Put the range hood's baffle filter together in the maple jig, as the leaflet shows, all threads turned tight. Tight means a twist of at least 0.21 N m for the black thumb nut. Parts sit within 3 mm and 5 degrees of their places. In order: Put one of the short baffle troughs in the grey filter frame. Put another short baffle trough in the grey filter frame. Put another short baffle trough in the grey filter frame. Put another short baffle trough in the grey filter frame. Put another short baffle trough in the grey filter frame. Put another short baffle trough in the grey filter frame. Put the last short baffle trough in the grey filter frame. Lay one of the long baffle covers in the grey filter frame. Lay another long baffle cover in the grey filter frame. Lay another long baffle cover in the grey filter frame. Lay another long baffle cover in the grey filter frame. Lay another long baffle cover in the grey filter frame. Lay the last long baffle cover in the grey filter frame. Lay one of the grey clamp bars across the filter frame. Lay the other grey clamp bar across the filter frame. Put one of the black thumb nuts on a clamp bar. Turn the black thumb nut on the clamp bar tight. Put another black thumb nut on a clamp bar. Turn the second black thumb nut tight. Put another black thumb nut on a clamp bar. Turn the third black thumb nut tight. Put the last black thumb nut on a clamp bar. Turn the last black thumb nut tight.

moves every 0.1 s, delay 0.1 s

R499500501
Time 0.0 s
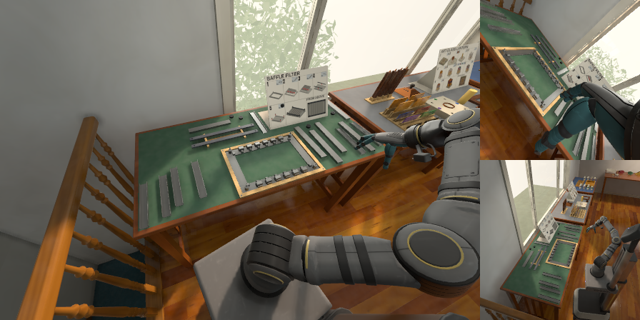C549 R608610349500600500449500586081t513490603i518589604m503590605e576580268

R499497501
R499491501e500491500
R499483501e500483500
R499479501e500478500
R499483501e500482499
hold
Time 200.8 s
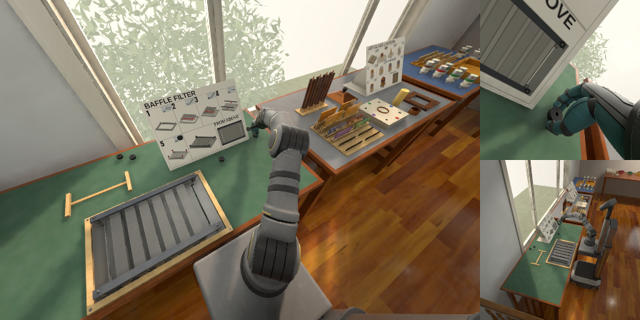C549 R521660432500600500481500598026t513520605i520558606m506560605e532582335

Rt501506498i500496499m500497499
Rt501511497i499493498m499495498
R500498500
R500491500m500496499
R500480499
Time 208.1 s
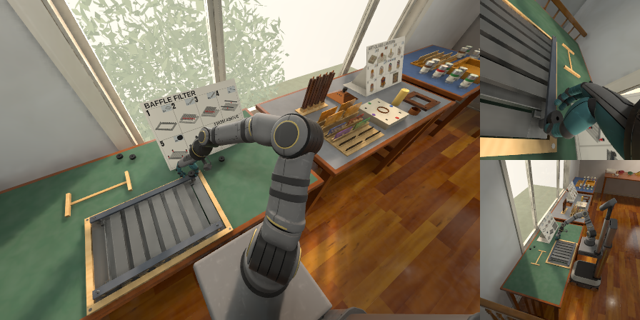C549 R449650359500600500400500497037t512514605i521564606m506564605e531566322

R482499494500495500500t500502500
R481500500500495500500t500506500
R484499508500495500500t499508499
R488500514500494500500t498509499
R495500518500494500500t496508499
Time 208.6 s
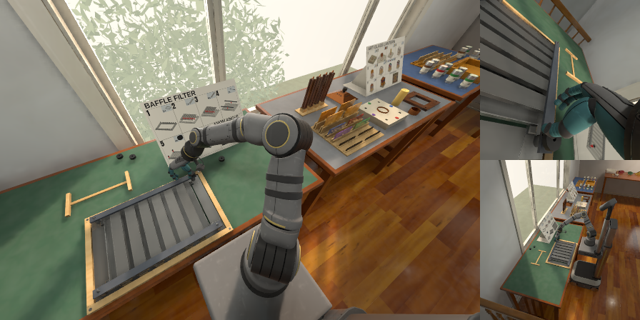C549 R442650358500600500400500491038t518513605i521564606m506564605e527567325

R501500519500494500500t492505499
R509501517500495500500t491500500
R515501512500495501500t492495500
R519501506500495501500t494492501
R520501499500495500500t497489501
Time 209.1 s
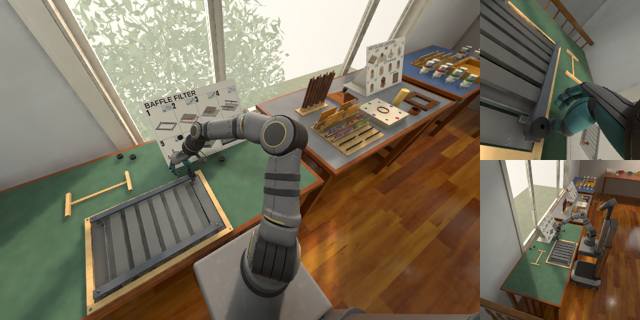C549 R443649363500600500401500483026t510525603i521564606m506564605e526571328

R518501492500494500500t500487502e515500498
R513501486500494500500t503488502e514498497
R506500482500495500500t506491501e509498497
R500500481500495500500t507496501e504497497
R493500484500495500500t505499500
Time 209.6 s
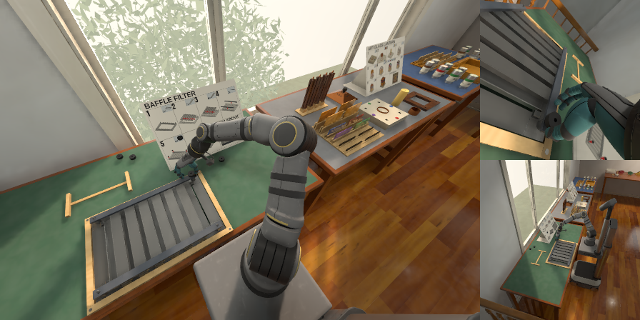C549 R448650359500600500403500476041t510510605i521564606m506564605e531571328

R488500488500495500500t503503500
R484500494500495500500t501505500
R483500501500495500500t499506500
R485499508500495500500t499506500
R489500513500495500500t497506500
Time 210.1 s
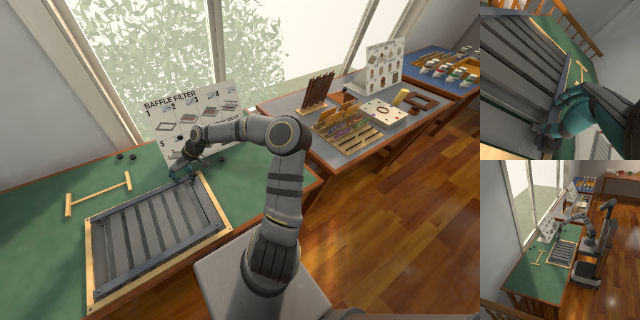C549 R444650356500600500405500469040t517511605i521564606m506564605e529571329

R495500518500495500500t493506499
R502501519500494500500t491502499
R510501517500494500500t490498500
R516501513500494500500t492493500
R519501507500495500500t495490501
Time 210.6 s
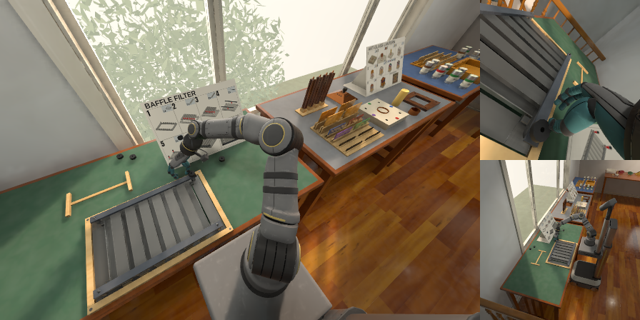C549 R443650361500600500408500462026t509525603i521564606m506564605e527576332

R520501499500495500500t499487501
R518501492500495500500t502488502
R514500486500495500500t505491501
R507500483500495500500t507495501
R499500482500495500500t506500501
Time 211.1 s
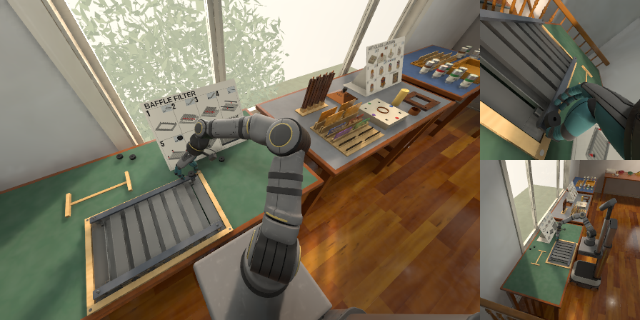C549 R449650359500600500410500456040t509511604i521564606m506564605e530576331

R493500484500495500500t504503500
R488500488500495500500t502505500
R485500494500494500500
R483500501500494500500t499505500
R485500508500494500500t497505500
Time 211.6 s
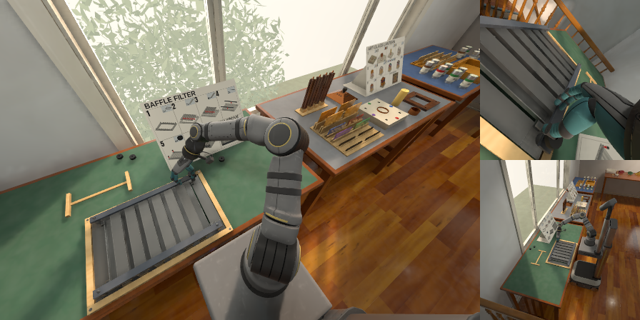C549 R446650354500600500414500450039t516512605i521564606m506564605e529575331

R488500513500495500500t495505499
R495500518500495500500t492504499
R502501519500495500500t491499499
R510501517500495500500t491495500
R516501513500495500500t494491501
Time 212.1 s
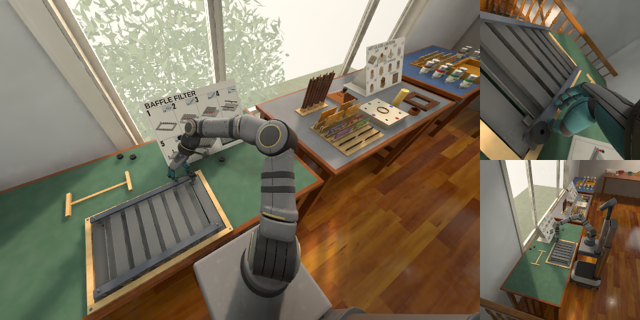C549 R442650358500600500417500444027t513524603i521564606m506564605e524579334

R519501506500495500500t497489502
R520501500500495500500t501487502
R518501492500495500500t504489502
R514500486500495500500t507492501
R507500482500495500500t508497501
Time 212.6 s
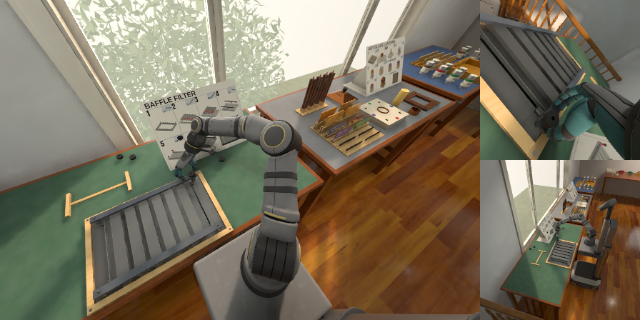C549 R449651359500600500421500438040t507511605i521564606m506564605e527580334

R500500482500495500500t505500500
R493500485499494500500t503504500
R488500488499494500500t500505500
R483500493500494500500t499506500
R481500499500495500500t498506499
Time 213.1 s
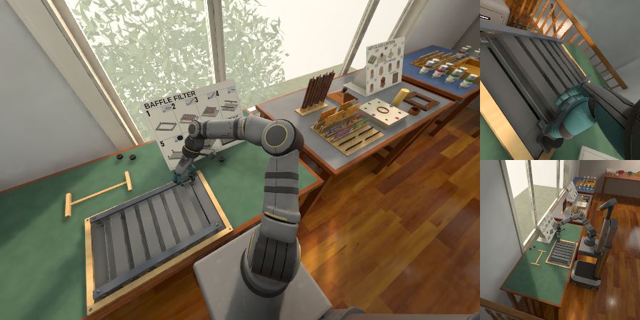C549 R447651353500600500427500432040t516511605i521564606m506564605e526579334

R479500507500495500500
R480500514500495500500t494504499
R489500522500495500500t493501500
R500500525500495500500t495499500
R512500523500495500500t500498500
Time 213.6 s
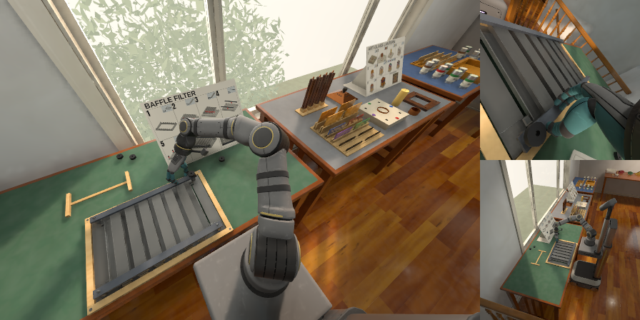C549 R441651358500600500432500427033t511518604i521564606m506564605e519584337

R521500518500495500500t502502501i499496500m500497500
R526501508500495500500t502504501i499493500m500495500
R528501499500495500500t501505500i500493500m500495500
R521500496t500506500i500493500m500495500
R512500496t502501500i500493500m500495500
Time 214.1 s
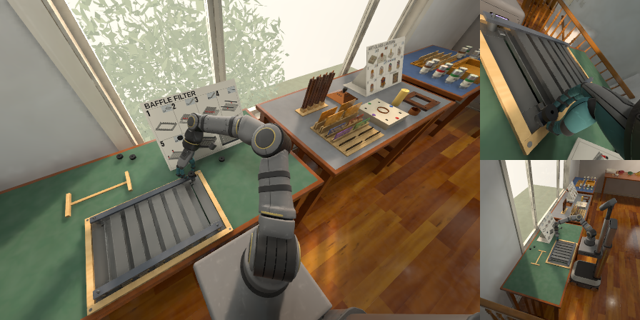C549 R449651361500600500436500423025t511520605i520557606m506559605e522584337

R505500498500499500500i500493500m500495500
Rt502502499i500496499m500499500
Rt502508498i499496498m500499499
Rt502511498i499496498m500498499
R501500500500501500500i499495498
R500499500500508500500
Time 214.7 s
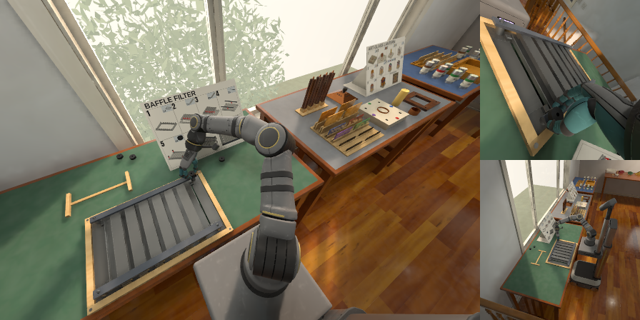C549 R451651361500600500437500422021t511521605i520554606m506556605e524583337

R500499501500516500500m500497499
R499499501500529500500
R499499501500540500500
R500499500500552500500
R500499500500560500500
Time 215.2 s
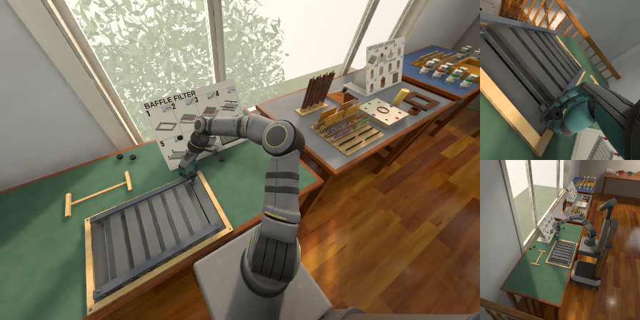C549 R451651361500600500416500446021t511521605i520554606m506556605e528579334

R500500500500565500500
R501500500500567501500
R501501500500565500500
R501501500500562500500
R501500501501552500500
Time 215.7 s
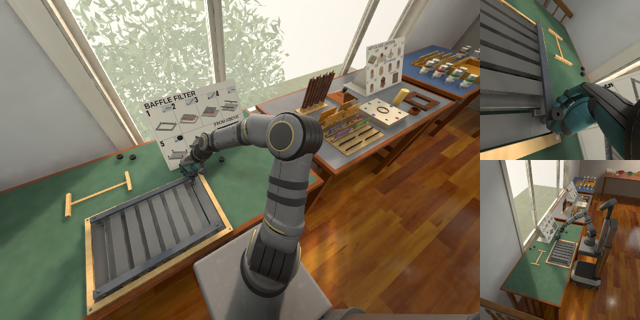C549 R450651361501600499405501530021t510522605i520554606m506556605e528561318

R501499501501541501500
R502498502501531501500t502507498m499495498
R502498502501525501500
R502498502501523500500e470496472
R501498502500522500500
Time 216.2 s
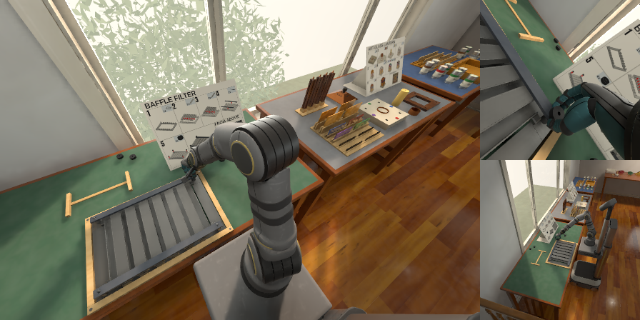C549 R451652361500600499432500573020t513523604i521554605m505557605e511552302

R501498501500523500500
R502498501500525499500t499506499i499494499
R502498501501527499500e467504471
R502498502501528498500
R501498502501528499500
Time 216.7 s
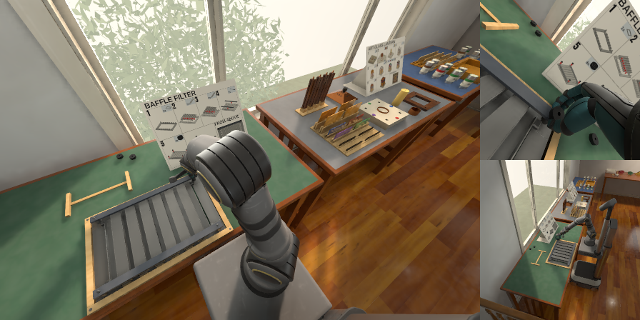C549 R451651361499600498459501591020t511523604i521554606m505557605e499552291

R501498502501536498500
R502498502501548498500
R502498502501559498500
R501498501501565498500
R501498500501563498500i499496499
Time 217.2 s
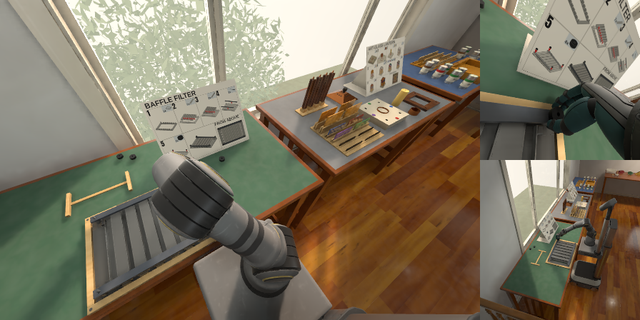C549 R451651361499600499518501598020t512522605i521553606m505556605e486557282

R501498499501556498500m500497499
R501498499500544499500t501509498
R500499499500531499500t500508498i499497499
R500499499500518500500t500506498m500498499
R500499499500509500500
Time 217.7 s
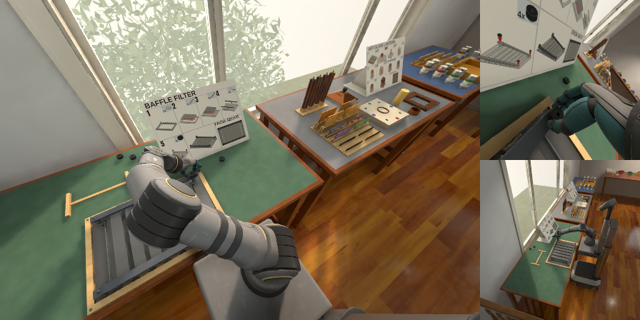C549 R451651361500600500576500566020t511522605i521553606m505556605e471569283

hold
Rm500496499
Rt501506499i499495499
Rt501507499m500495499
hold
R502499499500506500500
R502499499500516500500
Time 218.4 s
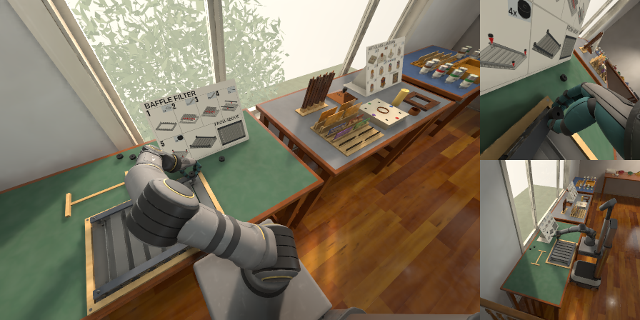C549 R451651361500600500578500562020t512522604i521554606m505557605e471570283

R503499499500522500500
R502499499499523500500
R502499499499518500500t500503499i499498499m500498499
R501499499499512500500t499500500i500501500m500501500
R501499499500507500500t500499500
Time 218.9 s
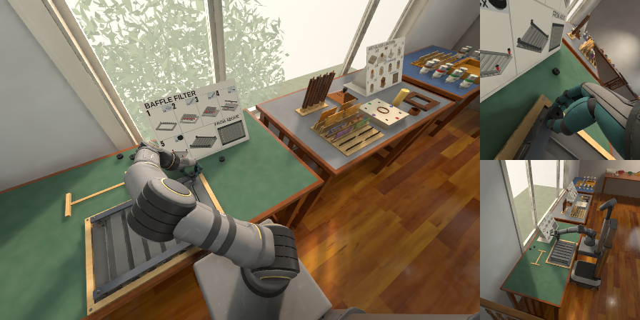C549 R451651361500600500591500542020t512522605i521553606m506556605e468574286

Rt500499500i500502500m500502500
Rt500498500i500502500m500502500
Rt500497500i500503500m500504500
Rt500494500i500510499m500506500
Rt501496500i499508499m500504500
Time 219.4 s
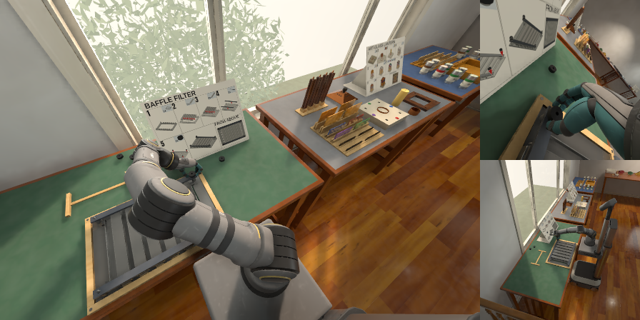C549 R451651361500600500593500536028t512519605i521558606m506560605e467575287

Ri499505500
Ri499500500
hold
R501499501
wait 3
R502499500500497500500
R502500500500493500500
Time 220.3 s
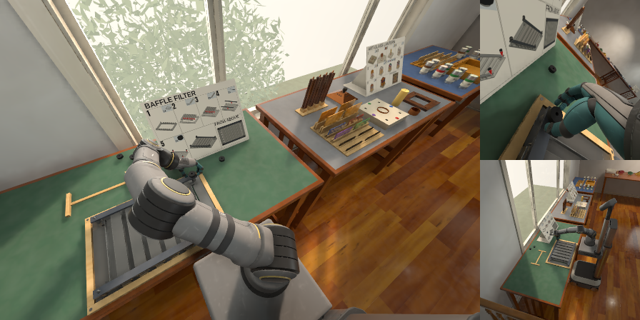C549 R452651361500600500593500536036t513515605i520564605m506563605e468575287

R502500501500481500500
R501500501500469500500
R501499501500454500500
R501499500500443500500
R501499500500435500500
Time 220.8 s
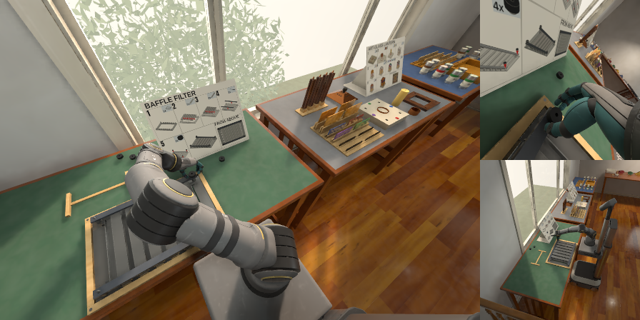C549 R452651361500600500574500567036t513515605i520564605m506563605e474567282

R500500500500432500500
R499500499500431500500
R499501499500433500500
R499500499500445501500
R500499500500458501500
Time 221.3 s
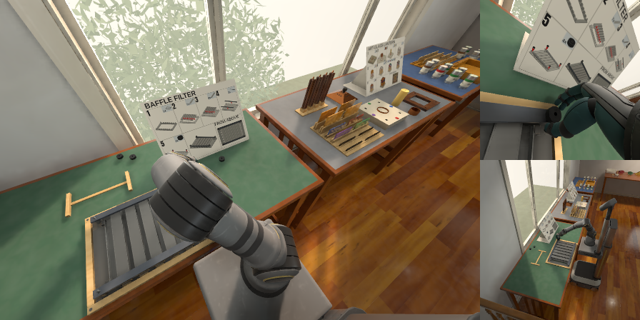C549 R452651361500600499501501600036t513515605i520564605m506563605e487556283

R500498500500469501500
R500499501501475501500
R500499501500477501500
R500499501500477500500
R500498501500478500500
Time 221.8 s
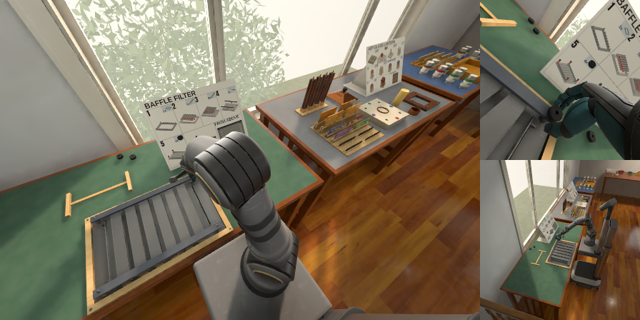C549 R452651361500600499455501589036t513515605i520564605m506563605e499552292

R500498501501478500500
R500499501500478501500e530502523
R500499501500478501500
R500498501500478501500
R500498501500478501500
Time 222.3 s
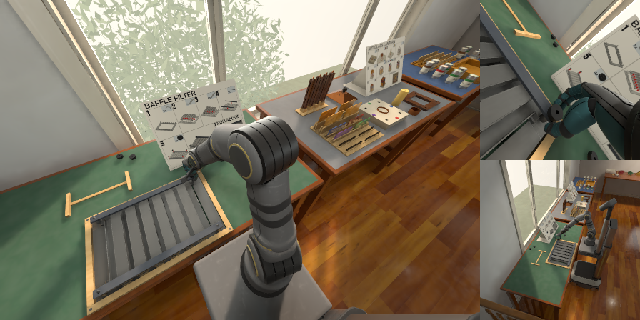C549 R452651361501600499431501572036t513515605i520564605m506563605e511552301

R500499501500472501500
R499499501500458501500e545523541
R499498501500445501500
R499496502500436502500
R500497502500432502500
